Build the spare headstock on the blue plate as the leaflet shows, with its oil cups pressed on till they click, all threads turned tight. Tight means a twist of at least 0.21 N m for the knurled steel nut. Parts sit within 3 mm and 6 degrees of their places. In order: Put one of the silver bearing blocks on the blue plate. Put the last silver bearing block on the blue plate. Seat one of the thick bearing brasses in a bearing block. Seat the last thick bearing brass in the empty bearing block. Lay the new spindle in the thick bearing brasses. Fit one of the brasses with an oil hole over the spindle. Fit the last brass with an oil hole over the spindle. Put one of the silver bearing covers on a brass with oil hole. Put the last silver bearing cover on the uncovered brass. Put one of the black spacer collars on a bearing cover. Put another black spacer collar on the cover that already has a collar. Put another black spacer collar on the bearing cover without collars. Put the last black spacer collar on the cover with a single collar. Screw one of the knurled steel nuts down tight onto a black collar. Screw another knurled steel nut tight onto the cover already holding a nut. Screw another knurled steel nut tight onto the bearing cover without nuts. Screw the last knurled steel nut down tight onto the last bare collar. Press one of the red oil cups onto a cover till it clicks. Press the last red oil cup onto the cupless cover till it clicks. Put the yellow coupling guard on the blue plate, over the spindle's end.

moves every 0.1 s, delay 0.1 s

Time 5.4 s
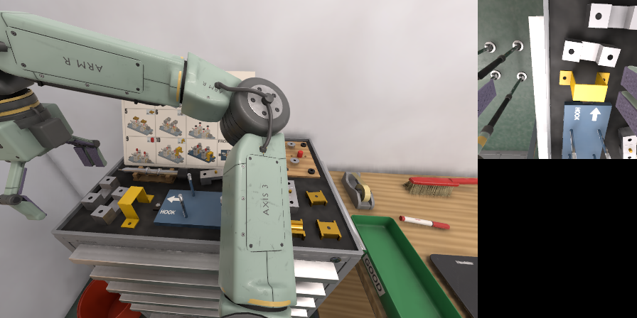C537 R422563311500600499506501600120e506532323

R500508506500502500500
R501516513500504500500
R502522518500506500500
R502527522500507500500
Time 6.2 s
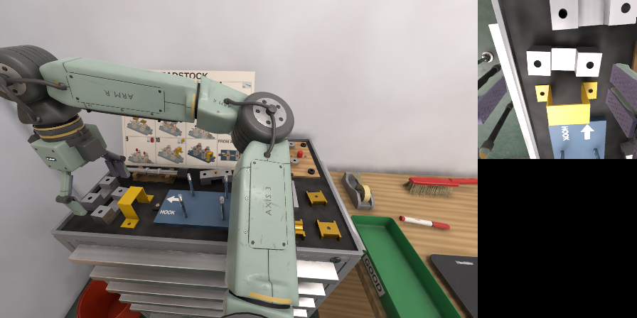C537 R423578323500600499519501598104e510539327

R500507503
hold
R500501501
R500500500
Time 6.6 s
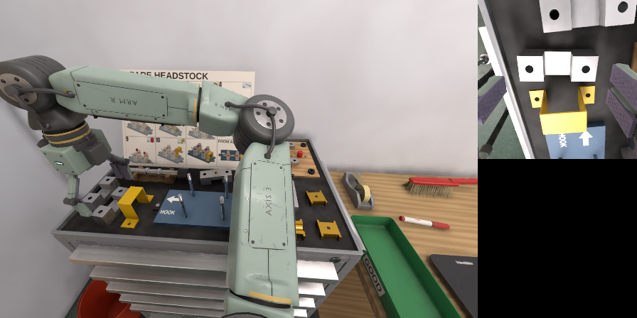C537 R423581325500600500520500598104e511540327

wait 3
R499504500
R497509500
R496514500
R497517501
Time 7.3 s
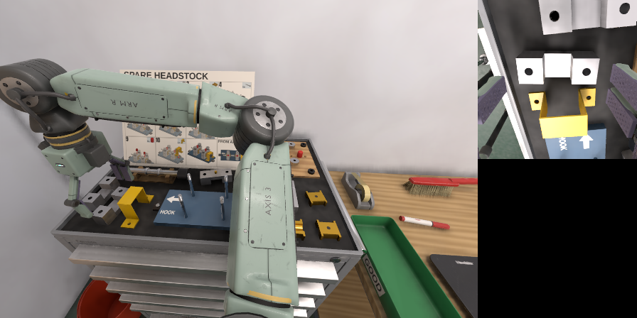C537 R422582325500600500520500598104e510541328

R498517501
R499515500500500501500
R500511499
R501506500
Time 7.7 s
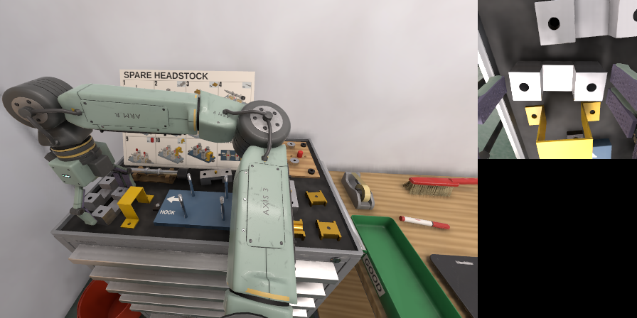C537 R421589325500600500520500598104e510544329

R500502501
hold
R500500500
R500500500500500500478
hold
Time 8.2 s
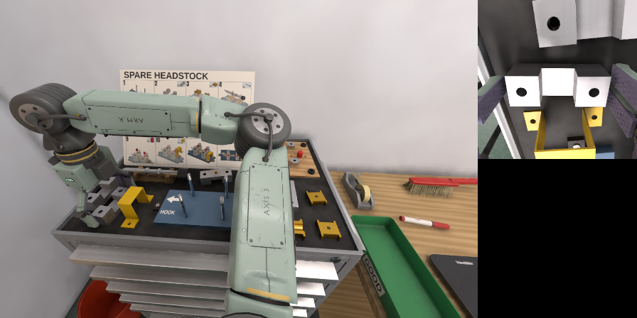C537 R421591325500600500520500598104e511545329

R500500500
hold
hold
hold
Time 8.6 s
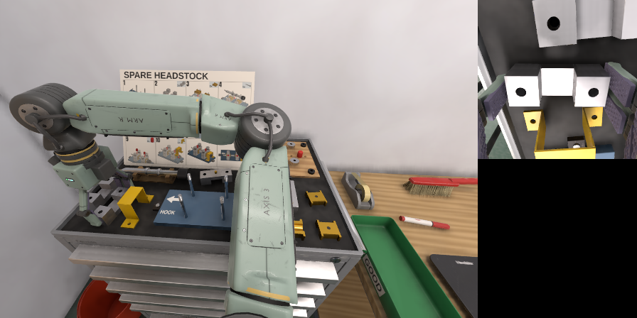C537 R421591325500600500520500598092e511545329

hold
hold
R500494500
R501485500
